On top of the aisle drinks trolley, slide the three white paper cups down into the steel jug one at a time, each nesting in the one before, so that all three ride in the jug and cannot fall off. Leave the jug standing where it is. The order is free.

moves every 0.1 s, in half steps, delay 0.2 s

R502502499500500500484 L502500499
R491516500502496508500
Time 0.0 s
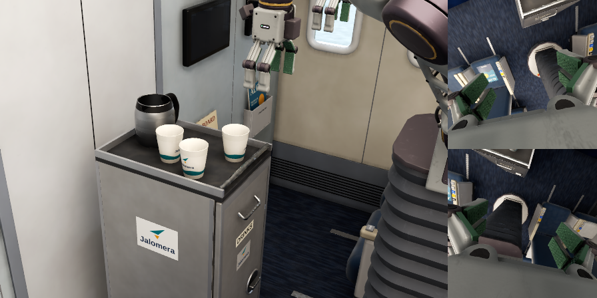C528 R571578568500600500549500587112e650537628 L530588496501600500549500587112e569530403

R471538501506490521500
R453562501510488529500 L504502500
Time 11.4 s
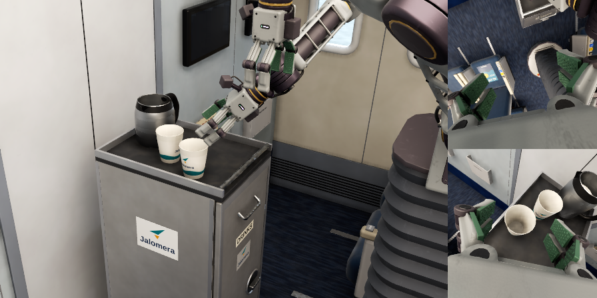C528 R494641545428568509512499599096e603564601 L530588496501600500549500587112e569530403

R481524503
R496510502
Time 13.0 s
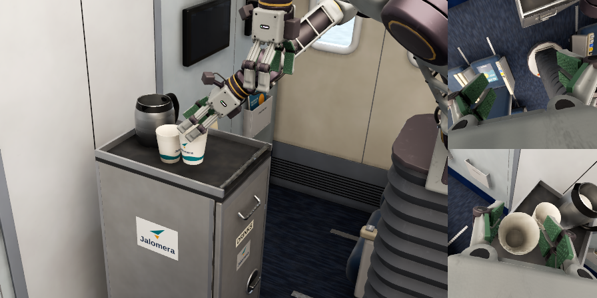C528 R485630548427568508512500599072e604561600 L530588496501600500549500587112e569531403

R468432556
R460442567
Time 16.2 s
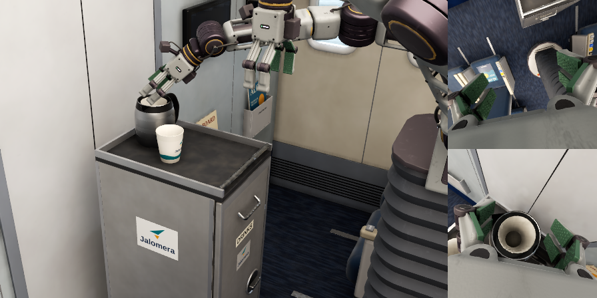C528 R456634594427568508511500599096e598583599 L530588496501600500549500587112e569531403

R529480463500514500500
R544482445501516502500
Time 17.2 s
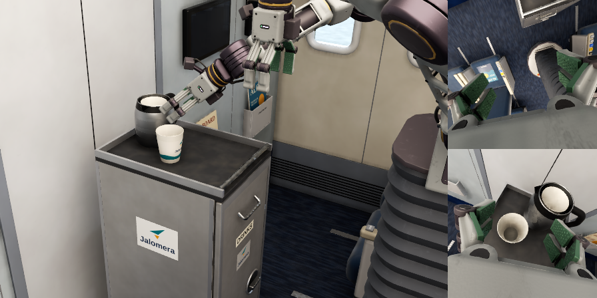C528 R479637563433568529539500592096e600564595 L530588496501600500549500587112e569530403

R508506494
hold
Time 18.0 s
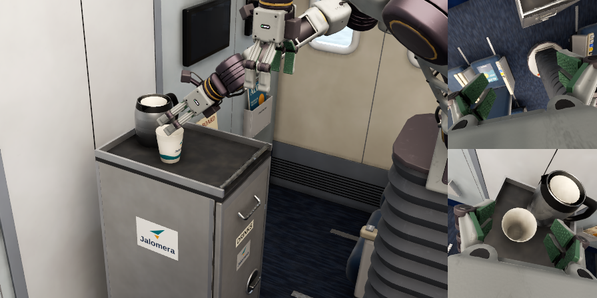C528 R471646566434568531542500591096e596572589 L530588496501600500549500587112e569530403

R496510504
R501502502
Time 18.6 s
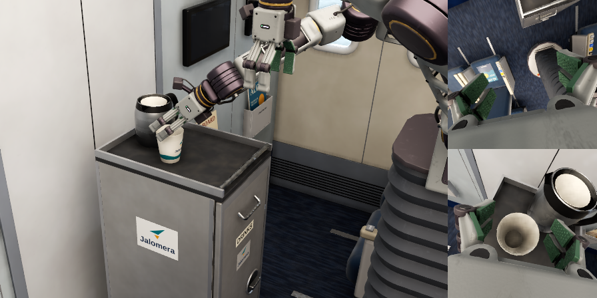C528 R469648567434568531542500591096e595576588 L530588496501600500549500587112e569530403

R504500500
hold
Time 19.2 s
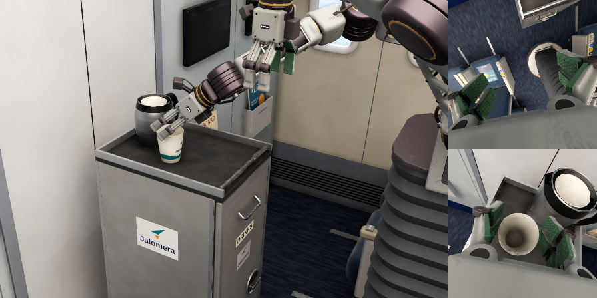C528 R470648567434568531542500591072e595576588 L530588496501600500549500587112e569530403

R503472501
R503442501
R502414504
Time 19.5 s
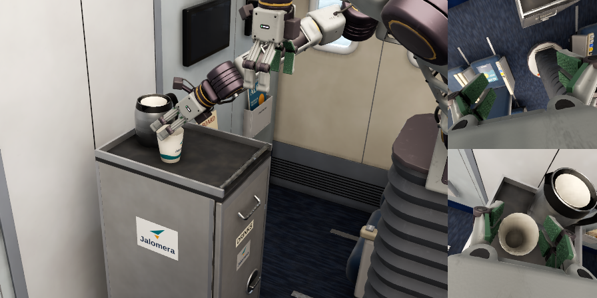C528 R470646566434568531542500591072e595575588 L530588496501600500549500587112e569530403

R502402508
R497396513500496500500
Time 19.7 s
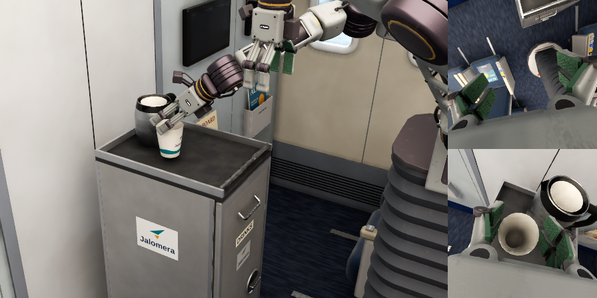C528 R470637567434568531542500591072e596570589 L530588496501600500549500587112e569530403

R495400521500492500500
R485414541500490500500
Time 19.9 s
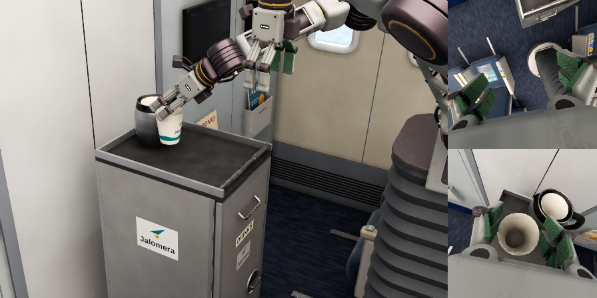C528 R469625568433568530541500591073e598565590 L530588496501600500549500587112e569530403

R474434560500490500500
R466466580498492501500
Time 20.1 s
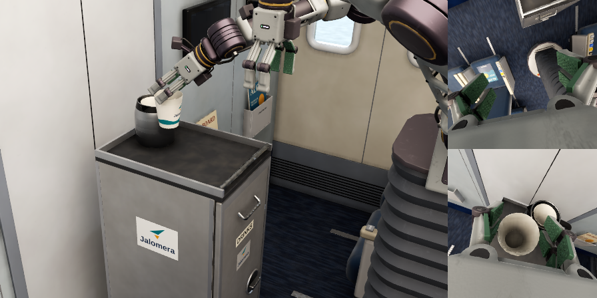C528 R468617570433568528538499592074e599563592 L530588496501600500549500587112e569530403

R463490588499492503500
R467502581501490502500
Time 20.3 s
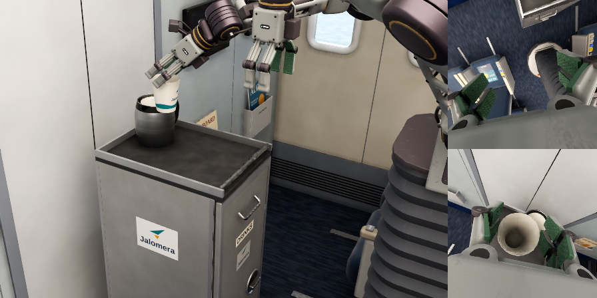C528 R464611578432569526535500594074e599565594 L530588496501600500549500587112e569530403

R473502563501490502500
R487502536
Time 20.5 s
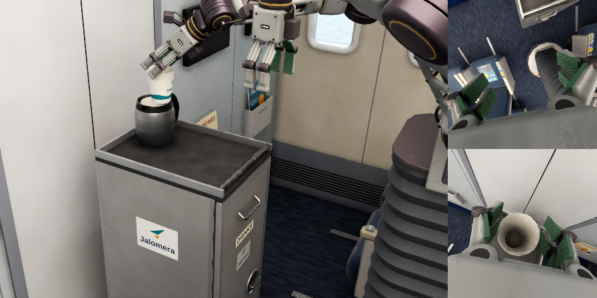C528 R460611587431568523532500595074e598569594 L530588496501600500549500587112e569530403

hold
hold
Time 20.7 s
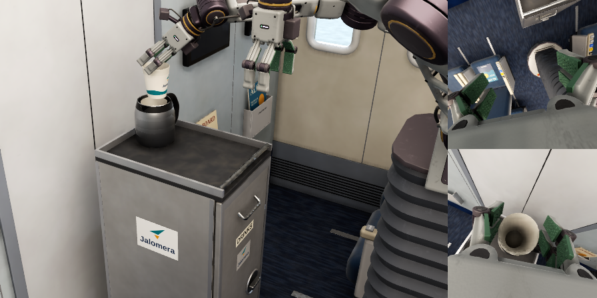C528 R457611594430569521529500596072e598571594 L530588496501600500549500587112e569530403

hold
R501524502
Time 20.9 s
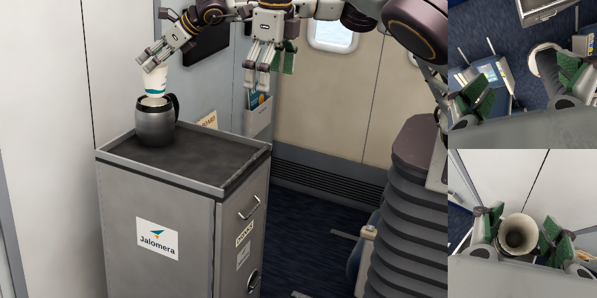C528 R457611594430568521529500596072e598571594 L530588496501600500549500587112e569530403

R499550503
R501572502
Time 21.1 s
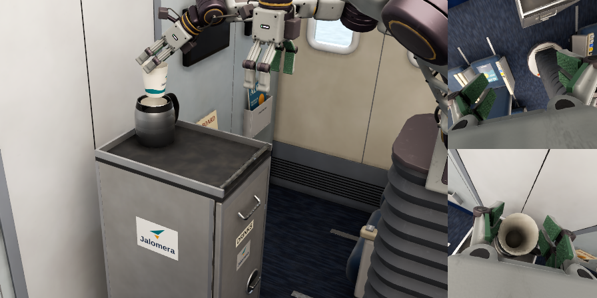C528 R457611594430568521529500596072e597572594 L530588496501600500549500587112e569530403

R503576501
R504566500
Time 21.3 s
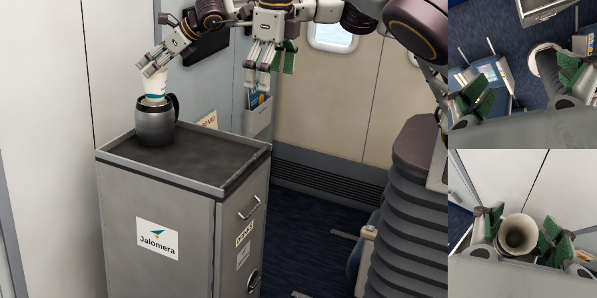C528 R456620594430568521529500596072e597575594 L530588496501600500549500587112e569530403

R506544499
R504524500
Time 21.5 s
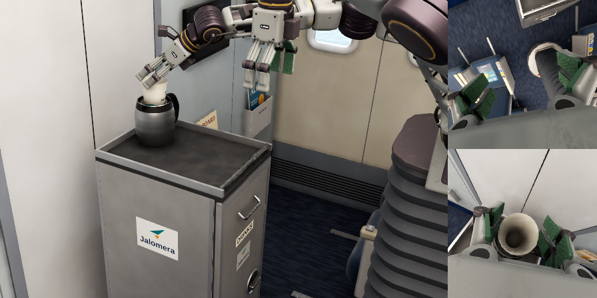C528 R456628594430568521529500596072e597579594 L530588496501600500549500587112e569530403

R504512500500500500524
hold
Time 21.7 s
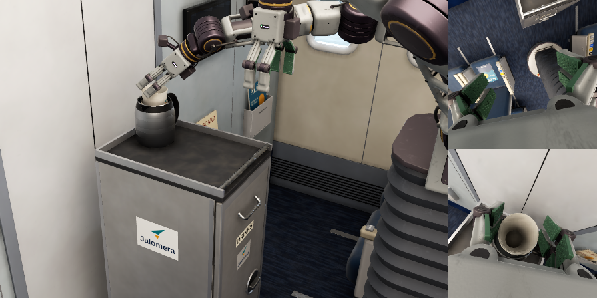C528 R457631594430568521529500596072e596580594 L530588496501600500549500587112e569530403

hold
hold
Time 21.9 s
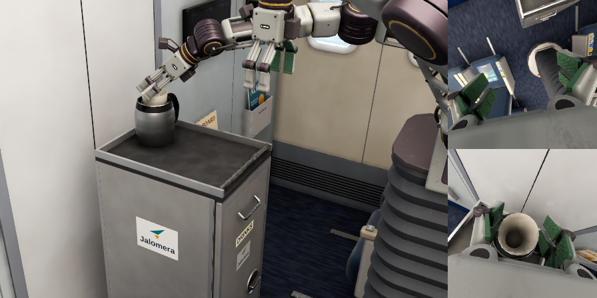C528 R457631594430568521529500596079e596580594 L530588496501600500549500587112e569530403

hold
hold
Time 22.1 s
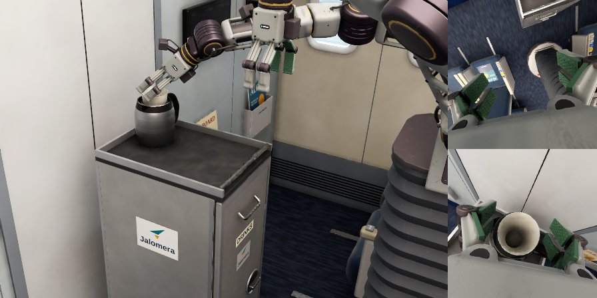C528 R457632594430568521529500596096e596580594 L530588496501600500549500587112e569530403

R523478493500500500516
R547458486
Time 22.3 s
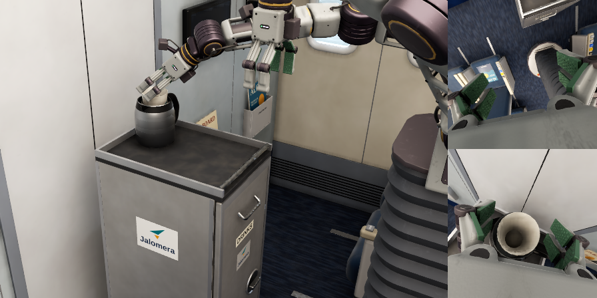C528 R457632594430568521529500596096e596580594 L530588496501600500549500587112e569530403

R564448486
R572452482e545432549
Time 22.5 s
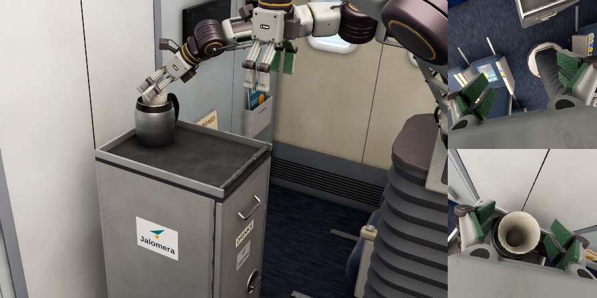C528 R459629593430568521529500596103e600574600 L530588496501600500549500587112e569530403

R577454480
R582456477
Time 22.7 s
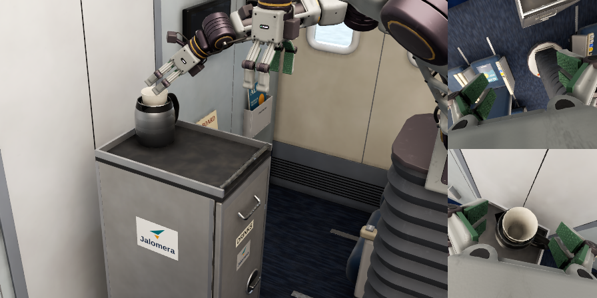C528 R466623591430568521529500596112e605567605 L530588496501600500549500587112e569530403

R589460476
R595462475
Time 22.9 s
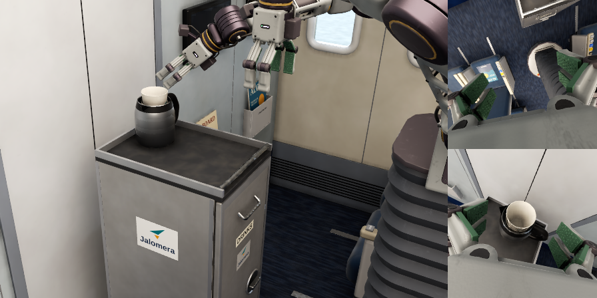C528 R477617588430568521529500596112e610560610 L530588496501600500549500587112e569530403

R596466472
R584474476
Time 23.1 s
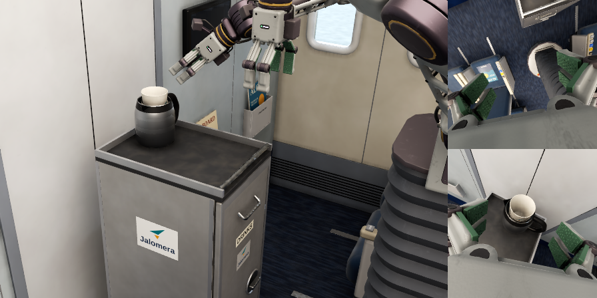C528 R484614586430568521529500596112e617554615 L530588496501600500549500587112e569530403

R563484482
R532494493
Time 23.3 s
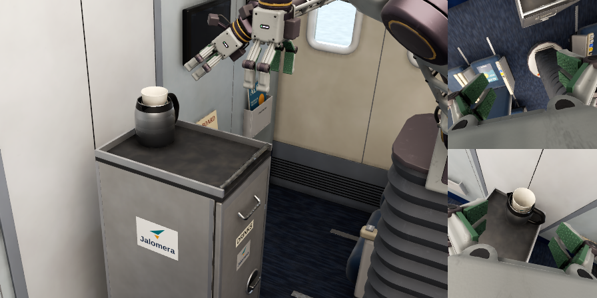C528 R494610583430568521529500596112e622550618 L530588496501600500549500587112e569530403

hold
hold
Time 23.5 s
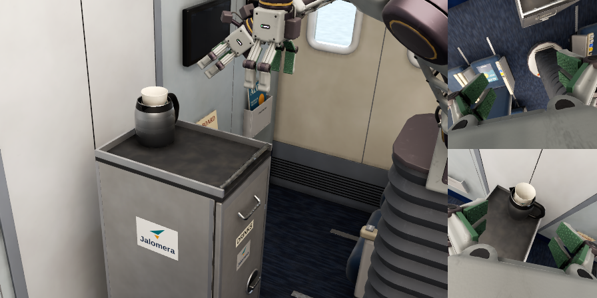C528 R500609581430568521529500596112e625549620 L530588496501600500549500587112e569530403

hold
hold
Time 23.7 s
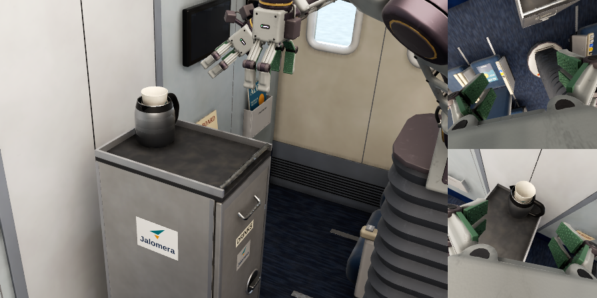C528 R500609581430568521529500596112e625549620 L530588496501600500549500587112e569530403

hold
hold
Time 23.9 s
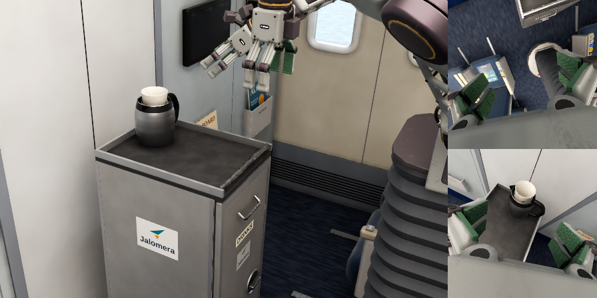C528 R500609581430568521529500596112e625549620 L530588496501600500549500587112e569530403

hold
hold
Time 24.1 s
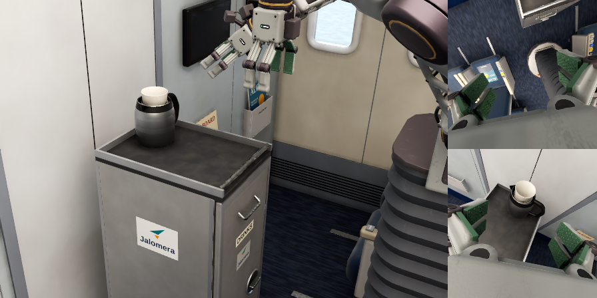C528 R500609581430568521529500596112e625549620 L530588496501600500549500587112e569530403

hold
hold
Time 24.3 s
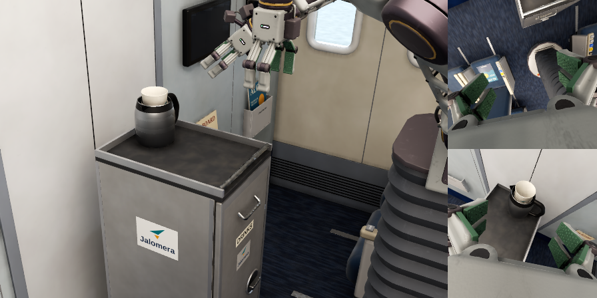C528 R500609581430568521529500596112e625549620 L530588496501600500549500587112e569530403

hold
hold
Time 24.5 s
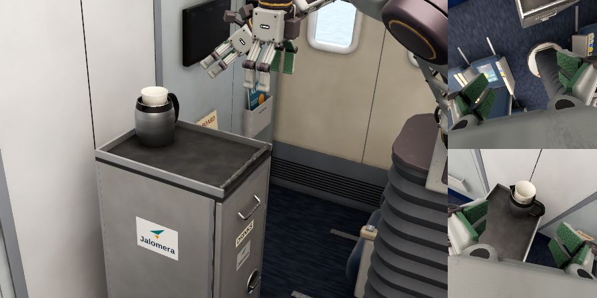C528 R500609581430568521529500596112e625549620 L530588496501600500549500587112e569530403

hold
hold
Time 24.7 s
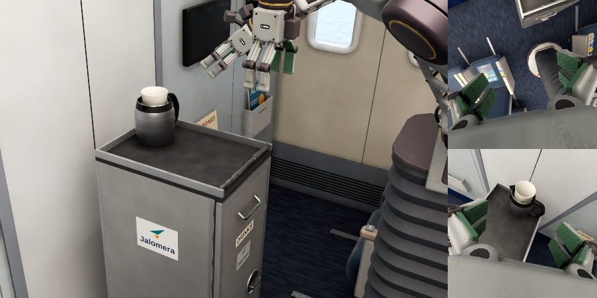C528 R500609581430568521529500596112e625549620 L530588496501600500549500587112e569530403

done
